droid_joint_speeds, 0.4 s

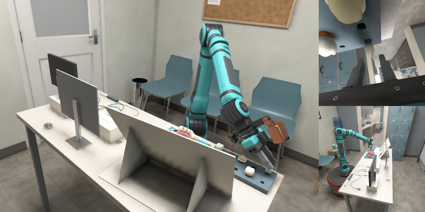R joints -31 -1 119 61 41 -89, 556 450 69, 14 75 -64, -98 19 0, 32. Base. Camera 1334 379 569, -80 -42 -42, -49 87 7

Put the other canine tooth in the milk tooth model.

[0.00, 0.03, 0.05, 0.09, -0.03, -0.11, 0.71, 0.000, 0.000, 0.000]
